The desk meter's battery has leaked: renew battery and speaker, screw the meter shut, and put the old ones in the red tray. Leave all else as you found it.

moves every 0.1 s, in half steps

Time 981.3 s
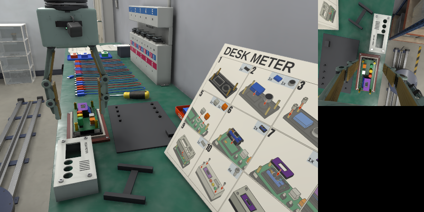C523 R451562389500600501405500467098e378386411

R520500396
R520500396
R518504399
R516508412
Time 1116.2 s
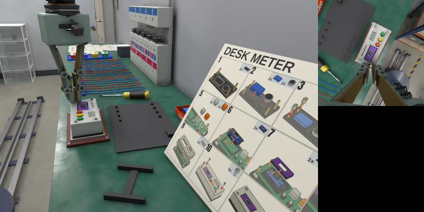C523 R435566423500600500415500447008e375380430

R500502500500580500500
R500502500500580500500
R500502500500580500500
R499502502500580500500
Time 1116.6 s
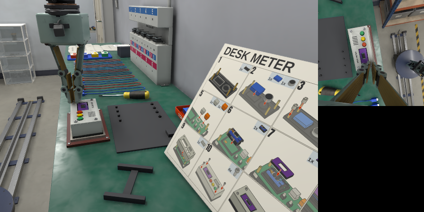C523 R435566423500600500400500506008e375380430

R500502500501580498500
R500502500501580498500
R500500500500580500500
R500502500500580500500
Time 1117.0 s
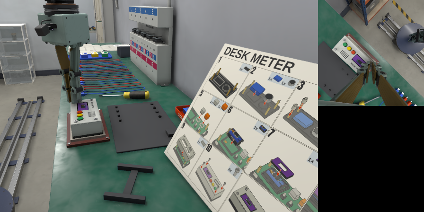C523 R435566423500600500422500563008e375380430

R500502500500580500500
R500502500502580501500
R500500500500580500500
R500500500500570500500
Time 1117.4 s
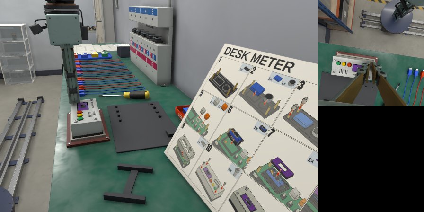C523 R435566423500600500473500596008e375380430

R499500502500540500500
hold
hold
R500500500500498500507
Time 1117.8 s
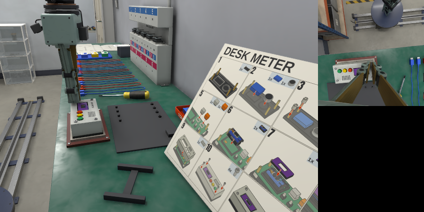C523 R435566424500600500490500600008e375380430

hold
hold
hold
hold
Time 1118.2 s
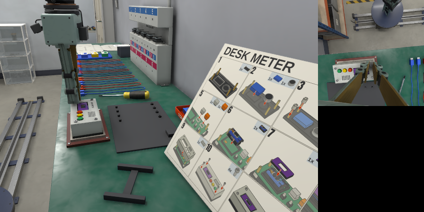C523 R435566424500600500490500599015e375380430

R500500500500476500500
R500500500500442500500
R500500500500424500500
R500500500500420500500
